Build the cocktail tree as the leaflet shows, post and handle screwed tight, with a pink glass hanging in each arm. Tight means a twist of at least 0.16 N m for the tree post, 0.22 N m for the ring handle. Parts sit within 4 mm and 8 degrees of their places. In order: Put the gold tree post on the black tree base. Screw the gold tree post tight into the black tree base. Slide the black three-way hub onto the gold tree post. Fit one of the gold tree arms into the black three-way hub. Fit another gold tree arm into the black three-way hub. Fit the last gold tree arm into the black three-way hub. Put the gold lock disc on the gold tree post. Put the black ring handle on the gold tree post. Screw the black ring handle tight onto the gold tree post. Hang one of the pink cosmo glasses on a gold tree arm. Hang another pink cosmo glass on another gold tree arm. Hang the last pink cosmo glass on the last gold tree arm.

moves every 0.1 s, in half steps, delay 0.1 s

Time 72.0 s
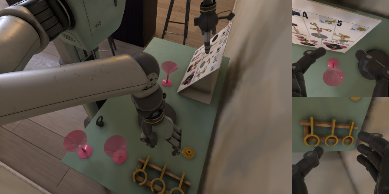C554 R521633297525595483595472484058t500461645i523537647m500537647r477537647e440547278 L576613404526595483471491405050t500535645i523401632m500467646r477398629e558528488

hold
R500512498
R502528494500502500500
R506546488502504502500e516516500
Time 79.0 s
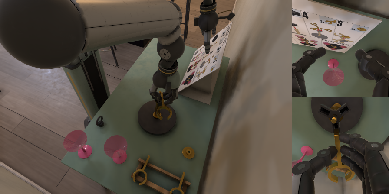C554 R523629344503600500600497503003t500486644i523506647m500506646r477506647e471530297 L576613404526595483471491405050t500535645i523401632m500467646r477398629e557528488

R496512504500502498500
hold
hold
hold
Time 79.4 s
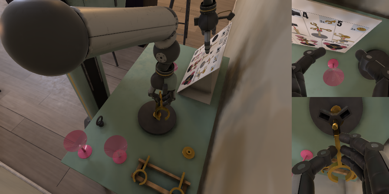C554 R523632345504600500600496501003t500486644i523506647m500506646r477506647e472532296 L576613404526595483471491405050t500535645i523401632m500467646r477398629e557528488

R498498500
R498500500498498500500
R498502500
R498504500
R498504500
R498506500
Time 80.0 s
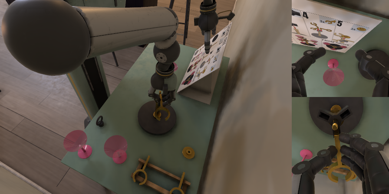C554 R523633345504600499600496502003t500486644i523506647m500506646r477506647e472532297 L576613404526595483471491405050t500535645i523401632m500467646r477398629e557528488

R498506500
R498506500
R498506500
R496508500
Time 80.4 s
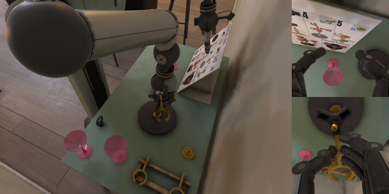C554 R523634344504600499600496502003t500486644i523506647m500506646r477506647e473533296 L576613404526595483471491405050t500535645i523401632m500467646r477398629e557528488

R496508500
R498508500
R498508500
R498508502
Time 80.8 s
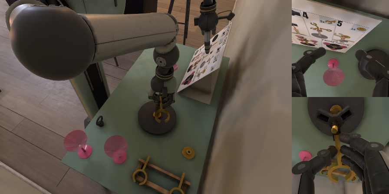C554 R523636344504600499600496502003t500486644i523506647m500506646r477506647e474534296 L576613404526595483471491405050t500535645i523401632m500467646r477398629e557528488

R498506502
R498504500
R498504500
R498504500
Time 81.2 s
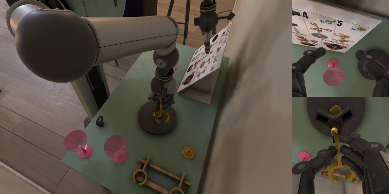C554 R523638344504600499600496502003t500486644i523506647m500506646r477506647e474535296 L576613404526595483471491405050t500535645i523401632m500467646r477398629e557528488

R498504500
hold
R498498500
R498498502
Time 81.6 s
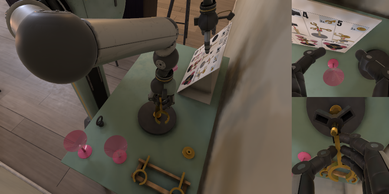C554 R523638344504600499600496502003t500486644i523506647m500506646r477506647e474535296 L576613404526595483471491405050t500535645i523401632m500467646r477398629e557528488

hold
hold
hold
hold
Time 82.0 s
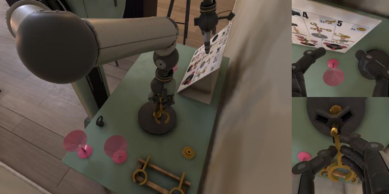C554 R523638344504600499600496502003t500486644i523506647m500506646r477506647e474535296 L576613404526595483471491405050t500535645i523401632m500467646r477398629e557528488

Rt500515494i500491496m500493497r500491496
Rt500506498i500496499m500497499r500496499
Rt500499500i500501500m500501500r500501500
hold
Ri500501500m500501500
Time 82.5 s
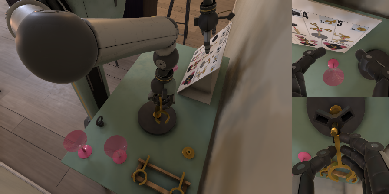C554 R523638344504600499600496502006t500484645i523507647m500508646r477508647e474535296 L576613404526595483471491405050t500535645i523401632m500467646r477398629e557528488

Rt500499500i500501500m500501500r500501500
Rt500498500i500502500m500502500r500502500
Rt500495500i500506500m500506500r500506500
Rt500495500i500508500m500507500r500508499
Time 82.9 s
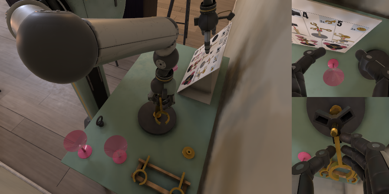C554 R523638345504600499600496502010t500482645i523509647m500510646r477510647e474535296 L576613404526595483471491405050t500535645i523401632m500467646r477398629e557528488

Rt500497500r500506499
Rt500499500
Rt500501500
Rt500502500
Rt500503500
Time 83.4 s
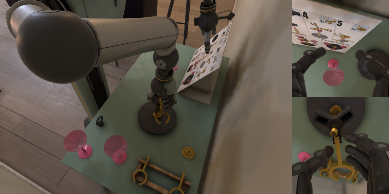C554 R523638345504600499600496502017t500481645i523516647m500515646r477516646e474535296 L576613404526595483471491405050t500535645i523401632m500467646r477398629e557528488

Rt500501500i500502499m500503500r500502500
R496488500t500497500i500505499m500506500r500505500
R496472498t500496500m500505500
R492458482498502496500
R489454458498506494500
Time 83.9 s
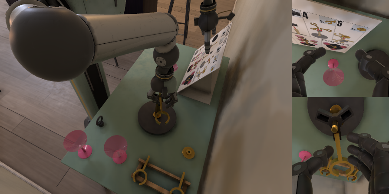C554 R523633343505600498600495502024t500478645i523520646m500520646r477520646e471533295 L576613404526595483471491405050t500535645i523401632m500467646r477398629e557528488

R489458434498510488500
R493472418494512482500
R498492410490514480500e433506465
R500508408490516478500e437516469
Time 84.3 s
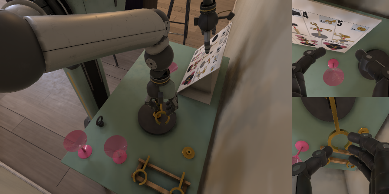C554 R522627326517598494598483493026t500478645i523521646m500521646r477521646e456532287 L576613404526595483471491405050t500535645i523401632m500467646r477398629e557528488

R500526412490516482500
R497540416490516486500
R491552424492516492500
R485558432496514496500
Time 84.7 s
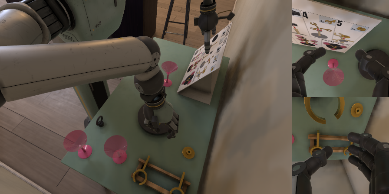C554 R522636307526596485594472483026t500478645i523521646m500521646r477521646e446540281 L576613404526595483471491405050t500535645i523401632m500467646r477398629e557528488

R477564442500514500500e474552482
R467572449504516506500e480556484
R463576463510516512500e492546490
R460578473516516518500
